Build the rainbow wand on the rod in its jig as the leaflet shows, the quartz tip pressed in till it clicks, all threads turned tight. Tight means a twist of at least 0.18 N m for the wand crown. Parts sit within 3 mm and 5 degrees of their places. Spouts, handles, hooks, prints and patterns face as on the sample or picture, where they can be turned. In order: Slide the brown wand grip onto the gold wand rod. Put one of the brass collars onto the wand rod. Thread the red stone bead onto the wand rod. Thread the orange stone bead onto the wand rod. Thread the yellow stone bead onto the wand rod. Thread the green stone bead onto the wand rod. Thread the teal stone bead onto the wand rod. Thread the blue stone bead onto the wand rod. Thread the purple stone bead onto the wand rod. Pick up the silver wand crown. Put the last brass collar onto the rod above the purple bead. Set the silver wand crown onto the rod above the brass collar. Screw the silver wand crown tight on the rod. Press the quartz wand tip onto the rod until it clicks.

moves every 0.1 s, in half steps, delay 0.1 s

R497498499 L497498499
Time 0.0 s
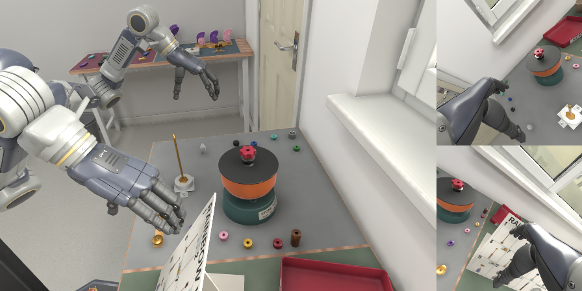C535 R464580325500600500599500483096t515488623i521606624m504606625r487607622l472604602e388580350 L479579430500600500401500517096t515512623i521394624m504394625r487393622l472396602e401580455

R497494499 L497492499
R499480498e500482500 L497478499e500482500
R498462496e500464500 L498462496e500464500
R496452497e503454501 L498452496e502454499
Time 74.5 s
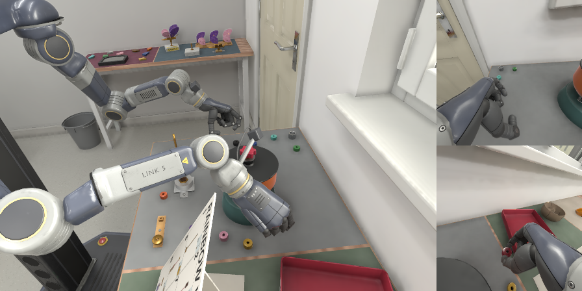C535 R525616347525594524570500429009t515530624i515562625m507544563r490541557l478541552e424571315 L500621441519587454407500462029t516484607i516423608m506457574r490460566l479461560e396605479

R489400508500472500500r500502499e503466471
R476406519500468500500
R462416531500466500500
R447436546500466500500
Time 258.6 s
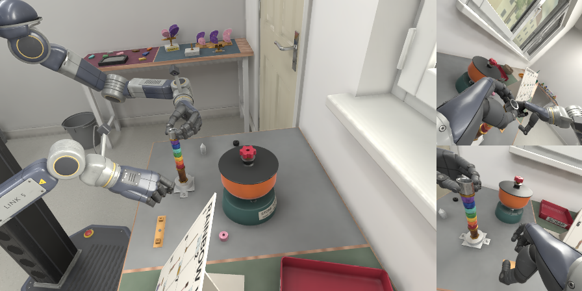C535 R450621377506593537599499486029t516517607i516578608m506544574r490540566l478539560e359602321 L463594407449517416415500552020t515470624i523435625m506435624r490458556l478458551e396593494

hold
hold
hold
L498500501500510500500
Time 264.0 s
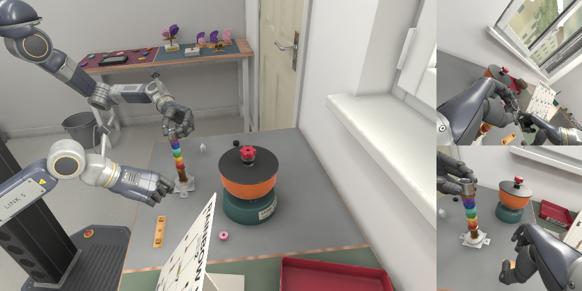C535 R450621377506593537599499486029t516517607i516578608m506544574r490540566l478539560e359602321 L463594407484517403401500516022t515473625i524435626m506435626r490459566l479461559e377602497

Lt503470489i498515495m499514494
Lr500500497
Lt504471489i498516495m499514494r500500497l501499498
Ll501499498
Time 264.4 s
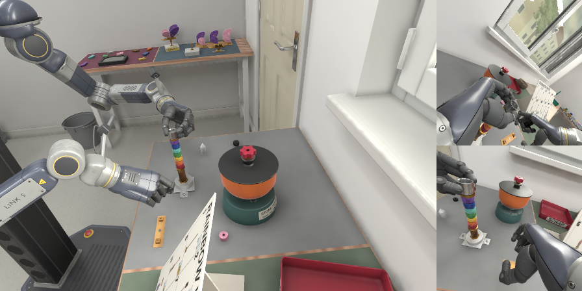C535 R450621377506593537599499486029t516517607i516578608m506544574r490540566l478539560e359602321 L463594407484517403401500516020t514471624i524436626m506436625r490459562l479460556e377602497

Lr500500497l501499498
Lr500500497l500500498
hold
Li497516494r500499497l500500498
hold
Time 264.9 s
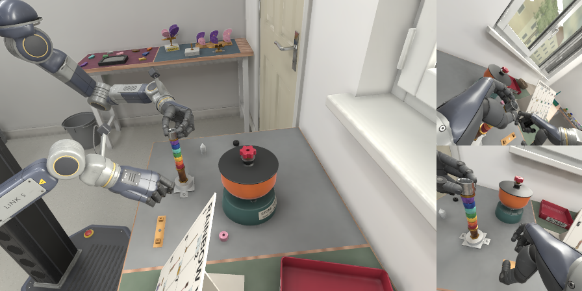C535 R450621377506593537599499486029t516517607i516578608m506544574r490540566l478539560e359602321 L463594407484517403401500516020t514471624i524436626m506436625r491459558l479460553e377602497

hold
L497500499502506499500r499499499l500499499
L500500500502514499500
L502500499500520500500
L502500499500524500500
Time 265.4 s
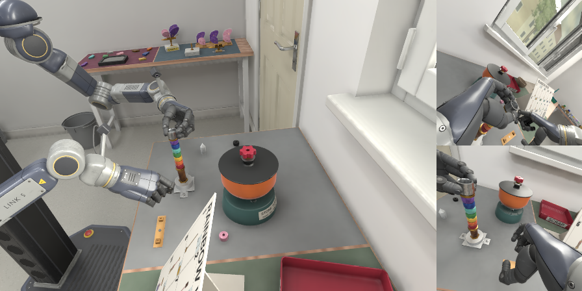C535 R450621377506593537599499486029t516517607i516578608m506544574r490540566l478539560e359602321 L463594407478518404403500523020t514471624i524436625m506437625r490458556l478459551e381600497

L502500499500528500500
L501500497500530500500
L501500497500528500500
L502500499500528500500
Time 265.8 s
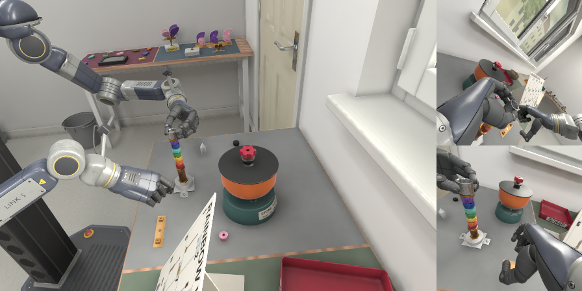C535 R450621377506593537599499486029t516517607i516578608m506544574r490540566l478539560e359602321 L463594407459517411409500542020t515472624i524436625m506437625r490458556l478459551e391595496

L501500497500528500500
L501500497502528499500e555462485
L503498496502528499500
L501498497500528500500
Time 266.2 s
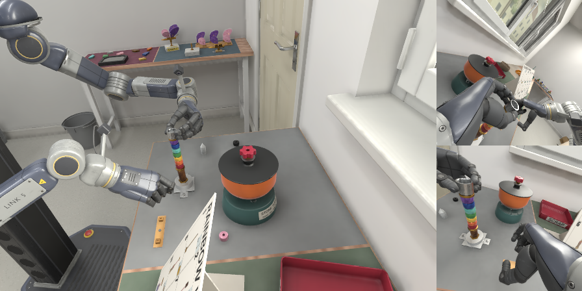C535 R450621377506593537599499486029t516517607i516578608m506544574r490540566l478539560e358602321 L464594407442518421420500559020t515472624i524437625m506437625r490458556l478459551e402588492

L499500498500524500500
L499498498500516500500t504470488m500512496r500499499
L497498499500508500500
hold
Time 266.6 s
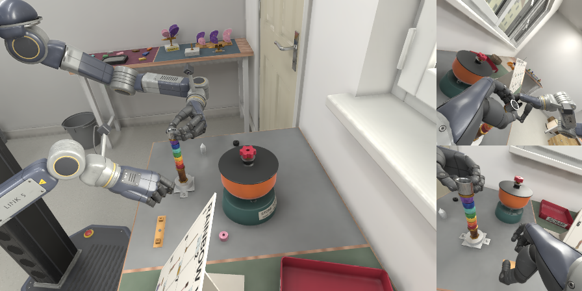C535 R450621377506593537599499486029t516517607i516578608m506544574r490540566l478539560e358602321 L464594407431518430429500571020t515472624i524437625m506437625r490458556l478459551e408584488

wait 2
L497498499t502484496i499508498m500506498
Lt501500500i500501500m500501500
Lt500501500i500498500m500499500
Lt500502500i500497500m500497500
